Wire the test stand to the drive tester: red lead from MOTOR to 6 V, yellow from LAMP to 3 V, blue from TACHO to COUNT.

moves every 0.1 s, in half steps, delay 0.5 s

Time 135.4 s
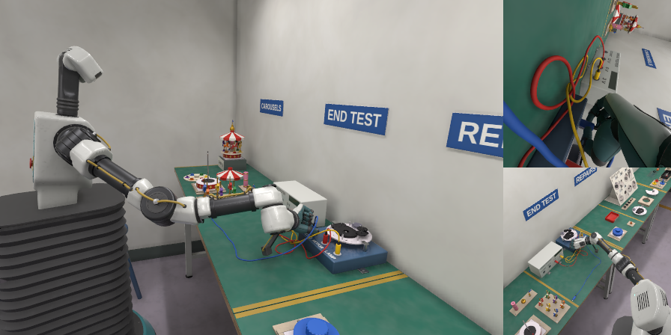C515 R554607471590540517483498598000t516537605i518559608m507545563r490543556l478542551e437579443

hold
hold
R494494499
hold
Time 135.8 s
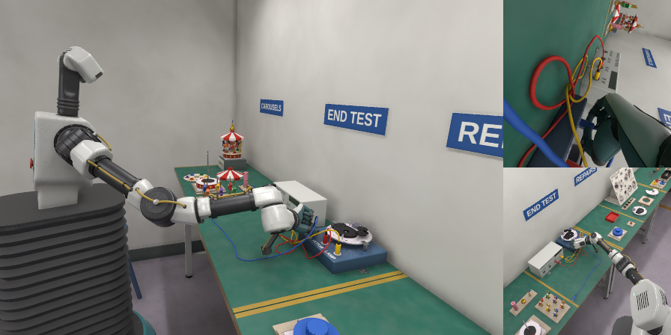C515 R554607471590541516483498598000t516537605i518559608m507545563r490543556l478542551e437579443

R493492497
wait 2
R494494499t503520486i505477484
R494496499t501508496i502491496
Rt500499500i500501500
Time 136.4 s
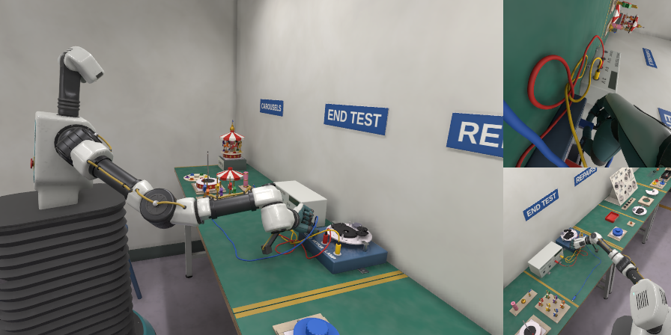C515 R554607471590541516483499598000t517537605i518559608m507545563r490543556l478542551e436579442

Rt500497500i499503500
R492494499t500495501i499505500
R486488498t500491502i499507499m500499505r500498503l501499504
R466474497t500493501m500498507r500499503l500499503
R444456498t501496500i500503499m500499508r500498506l501498506
